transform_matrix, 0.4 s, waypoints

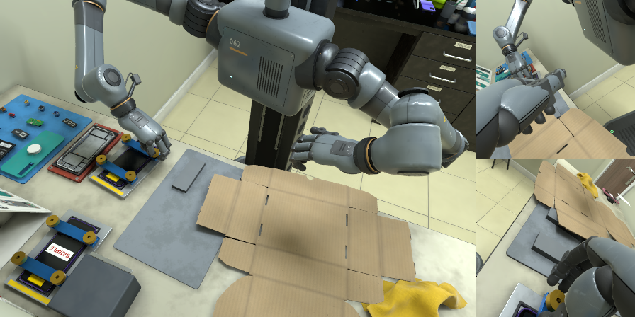R 411 -132 869, -1 0 -100, -4 100 0, 34, tips 17 21 123, 26 70 125, 6 72 125, -13 40 64. L 296 287 1003, -20 -11 -97, -12 99 -9, 0, tips 67 -95 79, 27 -81 105, 6 -85 111, -16 -79 106. Camera 755 349 1516, -55 -33 -77, -57 82 5
right matrix: -0.999 -0.036 -0.010 0.411 -0.036 0.999 0.004 -0.132 0.010 0.005 -1.000 0.869; gripper: 0.034; thumb: 0.017 0.021 0.123; index: 0.026 0.070 0.125; middle: 0.006 0.072 0.125; ring: -0.013 0.040 0.064
left matrix: -0.973 -0.115 -0.199 0.296 -0.094 0.989 -0.113 0.287 0.210 -0.091 -0.973 1.003; gripper: 0.000; thumb: 0.067 -0.095 0.079; index: 0.027 -0.081 0.105; middle: 0.006 -0.085 0.111; ring: -0.016 -0.079 0.106

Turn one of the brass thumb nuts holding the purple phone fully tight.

right matrix: -0.999 -0.036 -0.010 0.412 -0.036 0.999 0.004 -0.132 0.010 0.004 -1.000 0.873; index: 0.026 0.071 0.125; ring: -0.013 0.040 0.066
left index: 0.028 -0.081 0.105; ring: -0.016 -0.079 0.105
